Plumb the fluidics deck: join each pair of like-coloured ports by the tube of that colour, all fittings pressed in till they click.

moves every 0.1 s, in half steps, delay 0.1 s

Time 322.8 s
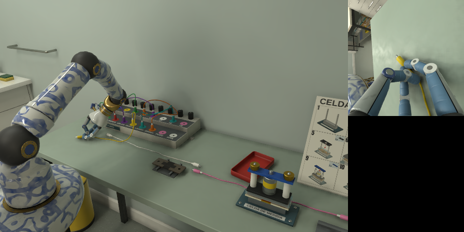C525 R388656541430570487569571513009t500521618i507500644m491499644e421561487

Rt500500501i484496488m516496488
hold
Rm516497490
Ri485499491m515499492
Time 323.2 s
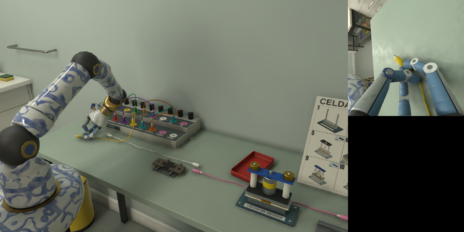C525 R389656541430570487569571513008t500521620i507497641m492497642e421561487

Rt500501498
Ri486499492
hold
hold
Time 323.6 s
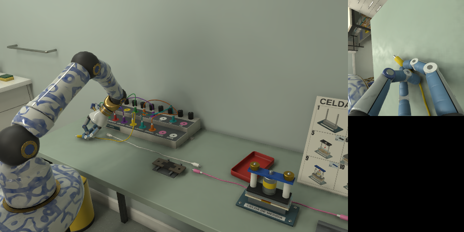C525 R388656541430570487569571513009t500522618i507498641m492498642e421561487

hold
R500494500
R502484501
R505466504501496496500
R505450506502492491500
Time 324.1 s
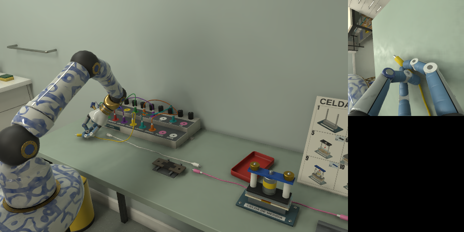C525 R389653541431571486570570514009t500522618i507498641m492498642e420558487

R505438509505482481500
R506428512508474470500
R505420514512466464500
R506422512516462462500
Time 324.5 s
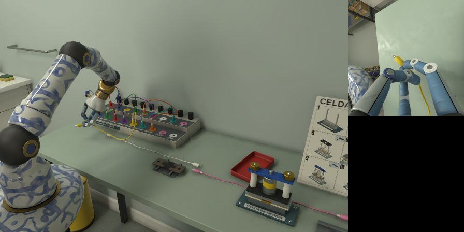C525 R391638543450584480578554531009t500522617i507498641m492498642e411549484

R509424515518460463500
R513426520521460463500
R519432527525460464500
R526438532527460465500
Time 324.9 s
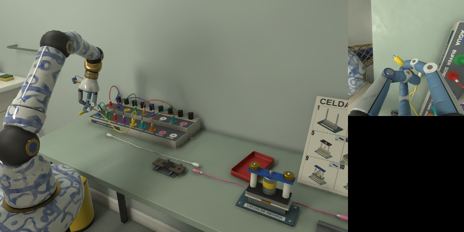C525 R395623548480597484575525561009t500522617i507498641m492498642e401540480

R534448538529462469500
R538458542532462472500
R546472545534460473500
R548482549535460477500
